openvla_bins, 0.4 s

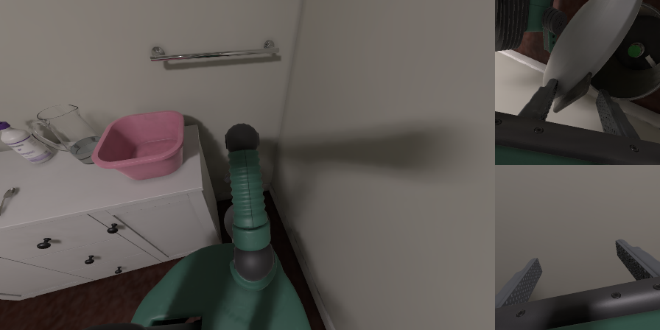R 233 761 123, 90 3 43, 28 72 -63, 110. L 24 194 845, 29 91 30, -14 -27 95, 59. Base. Head 86 47. Camera 1302, 0 -68 -74

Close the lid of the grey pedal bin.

128 128 128 128 128 128 255 151 132 191 115 99 80 186 128 128 128 128 128
